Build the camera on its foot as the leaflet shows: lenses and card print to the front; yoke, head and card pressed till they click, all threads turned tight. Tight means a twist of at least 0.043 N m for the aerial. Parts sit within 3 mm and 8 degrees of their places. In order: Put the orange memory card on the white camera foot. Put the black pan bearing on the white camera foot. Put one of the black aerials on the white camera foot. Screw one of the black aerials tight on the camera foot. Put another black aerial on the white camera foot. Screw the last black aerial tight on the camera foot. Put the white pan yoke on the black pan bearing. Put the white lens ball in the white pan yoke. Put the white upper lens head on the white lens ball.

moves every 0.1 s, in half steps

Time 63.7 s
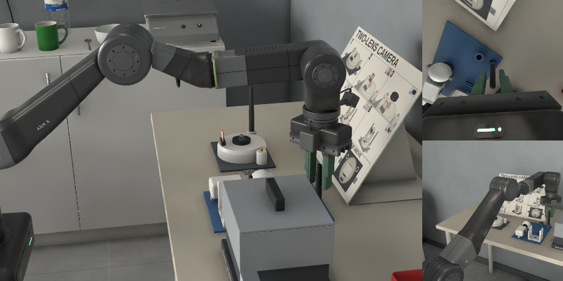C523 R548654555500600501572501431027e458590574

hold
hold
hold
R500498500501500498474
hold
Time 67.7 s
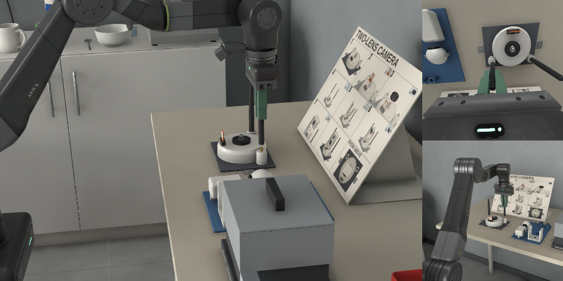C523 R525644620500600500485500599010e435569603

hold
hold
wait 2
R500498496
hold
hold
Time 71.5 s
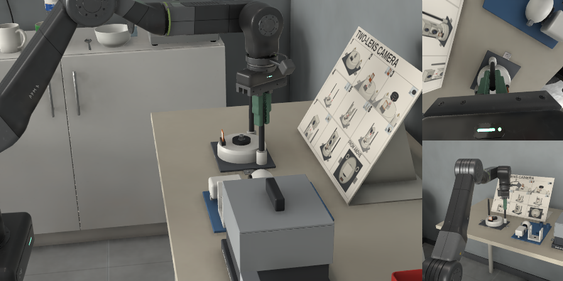C523 R525647620500600500416500446010e436570603

R498500499501620498500
R498500499502622501500
R498500499500622500500
R498500499500620500500
R496500498501620498500
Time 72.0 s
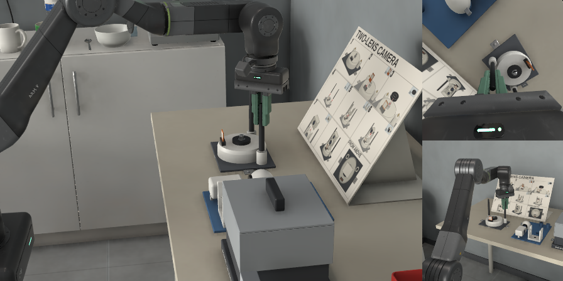C523 R525647620500600500415500553010e436570603

R496500498500612500500
R498500499502570501500
R496500498500526500500
hold
hold
R498500499500498500510
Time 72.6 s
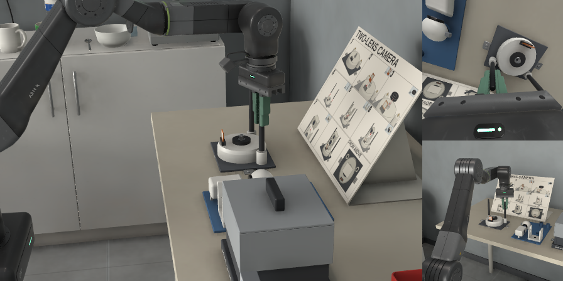C523 R525647620500600500445500584010e435569603

R498500499500498500509
hold
hold
R498498499500492500500
R498496499500450500500
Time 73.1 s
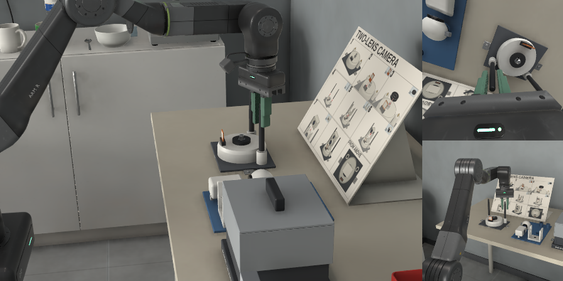C523 R525648620500600500443500582019e436569603

R498496499500406500500
R498496499500384500500
R498498499500380500500
R498498499500380500500
R499498497500380500500
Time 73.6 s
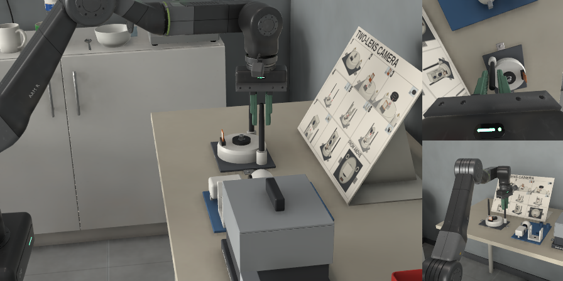C523 R525647620500600500400500507019e436569603

R499498497500380500500
R498498499500380500500
R498498499500380500500
R498498499500378500500
R499498497500378500500
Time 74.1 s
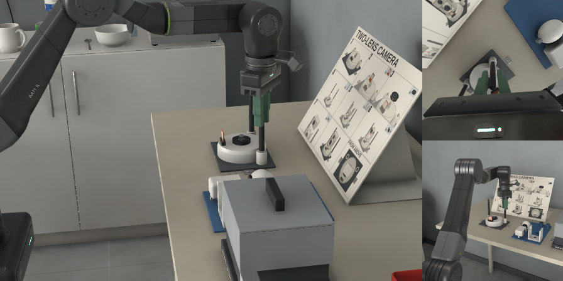C523 R525647620500600500461500408019e436569603

R498500499500380500500
R498500499500380500500
R498498499500380500500
R498498499500380500500
R498498499500380500500
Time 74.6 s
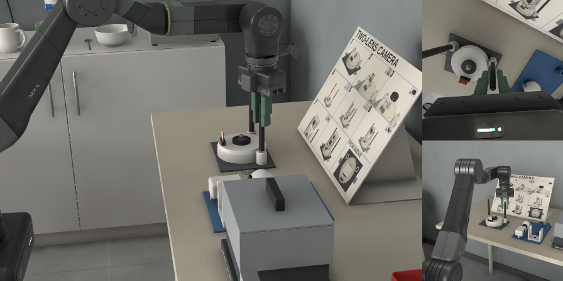C523 R525647620500600500566500425019e436570603

R498498499500380500500
R497498497501380498500
R497498497501380498500
R498498499498380499500
R500498500498380499500
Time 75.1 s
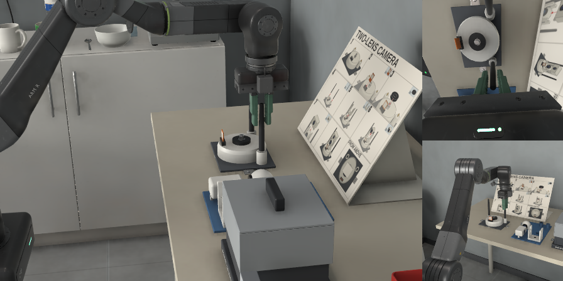C523 R525647620500600500599500516019e436569603

R498498499500378500500
R498498499500378500500
R498498499501380498500
R498500499501380498500
R497498497500388500489
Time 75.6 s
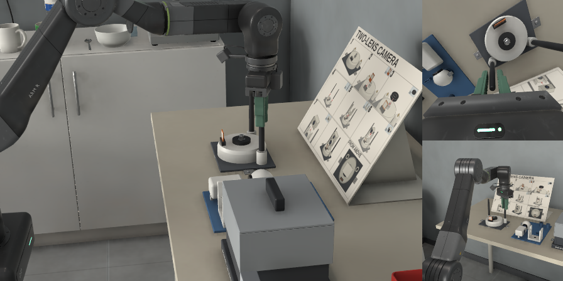C523 R525647620500600500517500599019e435569603

R498498499500430500500
R498498499500474500500
R498498499
hold
hold
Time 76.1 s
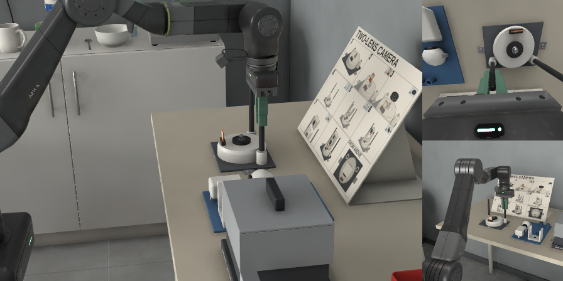C523 R525647620500600500485500599011e436569603

R498498499500510500500
R498498499500550500497
R498498499500594500500
R498498499500616500500
R498498499500620500500
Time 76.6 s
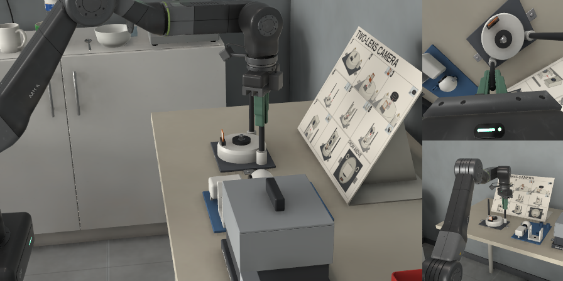C523 R525647620500600500552500585010e436569603

R498498499500620500500
R498498499500622500500
R498498499500622500500
R498498499500620500500
R498498499500620500500
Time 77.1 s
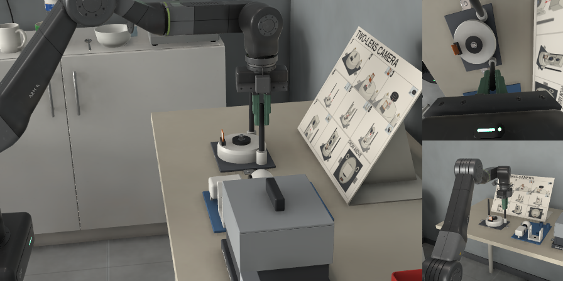C523 R525647620500600500599500490010e436569603

R498498499502620501500
R498498499502620501500
R498498499500620500500
R496498498500620500500
R496498498500620500500
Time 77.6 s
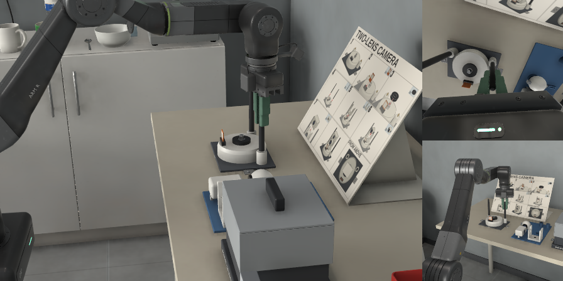C523 R525647620500600500544500410011e436569603

R496498498500622500500
R496498498502622501500
R498498499502620501500
R498498499500620500500
R497498501500620500500
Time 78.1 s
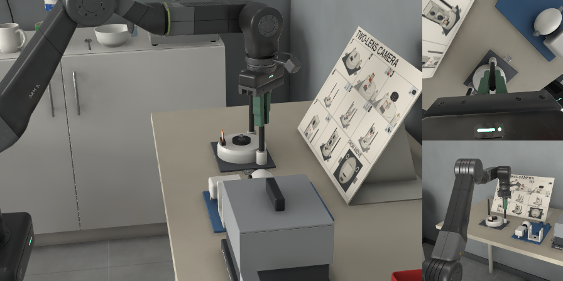C523 R525647620500600500430500429011e436570603

R498498499502620501500
R498498499502620501500
R497498501500620500500
R497498501500620500500
R498498499503620499500
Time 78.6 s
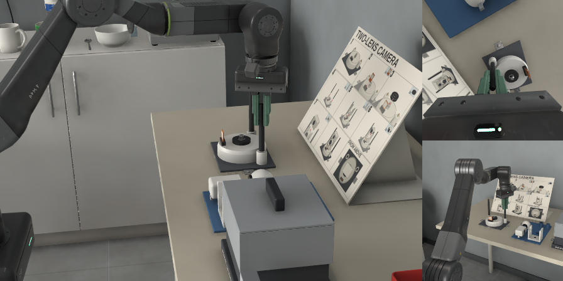C523 R525648620500600500405500532011e436570603

R498498499503622499500
R498498499500614500500
R498498499500570500500
hold
R498498499500504500500
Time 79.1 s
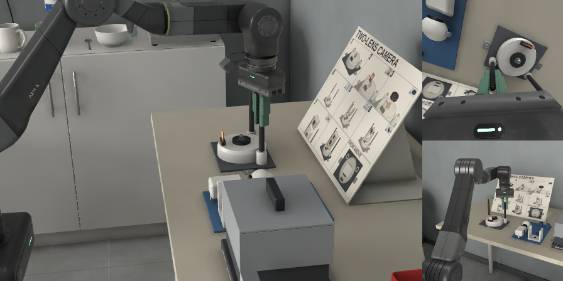C523 R525648620500600500445500583011e436569603

hold
hold
R498498499500500500509
hold
hold
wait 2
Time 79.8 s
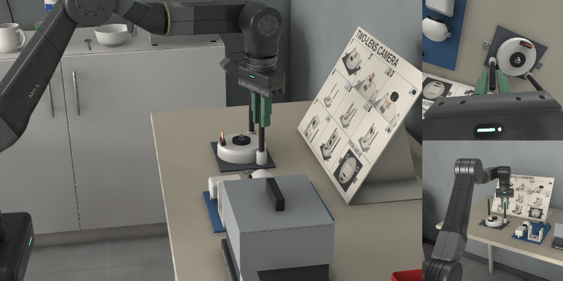C523 R525647620500600500445500584020e436569603

hold
R498498499500490500500
R498498499500450500500
R498498499501406498500
R498500499501384498500
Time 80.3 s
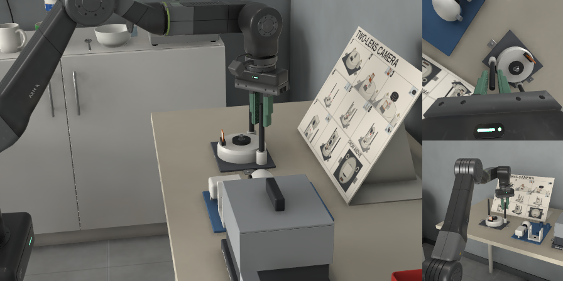C523 R525648620500600500419500559020e436569603

R498498499500380500500
R498498499500380500500
R498498499500380500500
R499498497500380500500
R499498497500380500500
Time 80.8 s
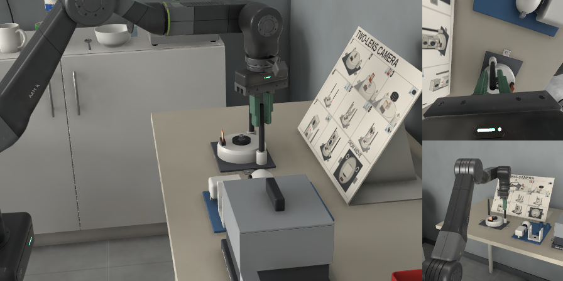C523 R525647620500600500418500443020e436569603

R498498499500378500500
R498498499500378500500
R498498499500380500500
R496500498500380500500
R496498498500380500500
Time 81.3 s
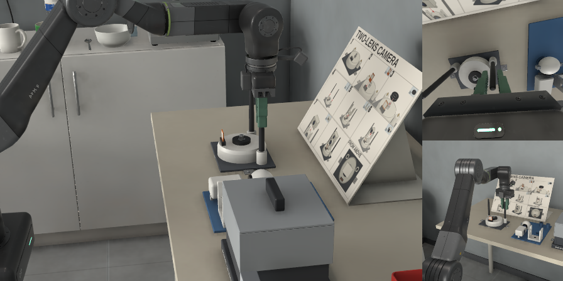C523 R525648620500600500505500400020e436570603

R498498499501380498500
R499498497501380498500
R499498497498380499500
R498498499498380499500
R497500501500380500500
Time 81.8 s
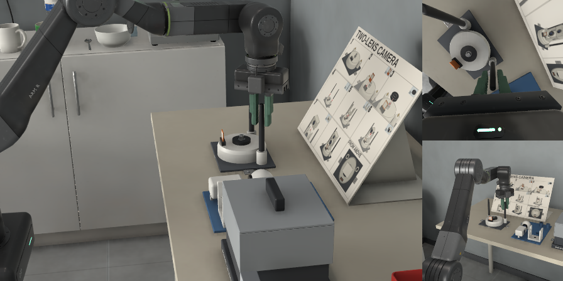C523 R525648620500600500592500461020e436570603

R498498499500380500500
R499498497501380498500
R498498499501378498500
R498498499500378500500
R498498499500380500500
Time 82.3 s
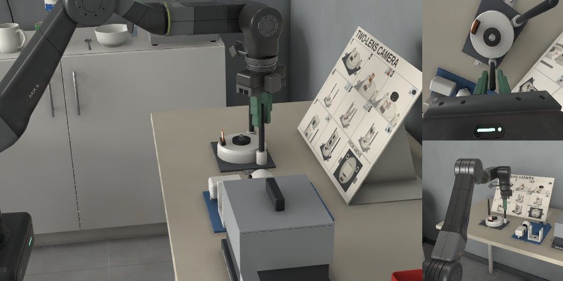C523 R525648620500600500566500575020e436569603

R499498497501380498500
R499498497501380498500
R498498499500388500488
R498498499500430500500
R498498499501474498500
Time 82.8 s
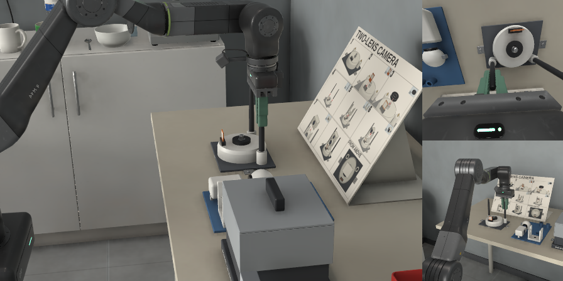C523 R525648620500600500486500599011e436570603

hold
R498498499500508500500
R498498499500552500500
R498498499500596500500
R498498499500616500500
